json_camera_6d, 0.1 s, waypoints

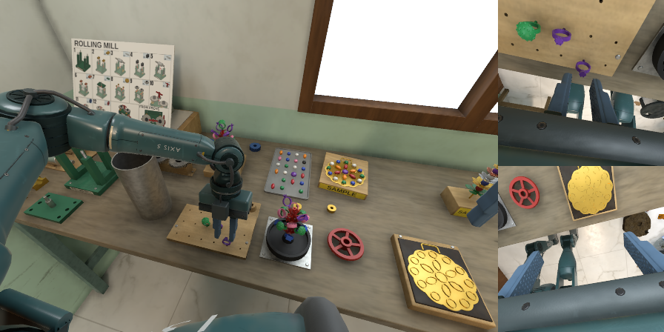R 382 82 297, 0 75 66, 96 18 -21, 110. L -58 165 531, -7 90 43, 97 16 -19, 26. Base. Head 16 41. Camera 544, 0 -75 -66
{"right": {"position": [0.382, 0.082, 0.297], "rotation": [0.274, -0.636, 0.722, 0.962, 0.181, -0.206], "gripper": 0.110}, "left": {"position": [-0.058, 0.165, 0.531], "rotation": [0.240, -0.404, 0.883, 0.968, 0.163, -0.189], "gripper": 0.026}, "base": [0.000, 0.000, 0.000], "head": [0.276, 0.721]}

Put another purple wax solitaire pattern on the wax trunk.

{"right": {"position": [0.382, 0.083, 0.297], "rotation": [0.274, -0.636, 0.722, 0.962, 0.181, -0.206], "gripper": 0.110}, "left": {"position": [-0.058, 0.180, 0.544], "rotation": [0.239, -0.405, 0.883, 0.969, 0.163, -0.188], "gripper": 0.026}, "base": [0.000, 0.000, 0.000], "head": [0.263, 0.721]}
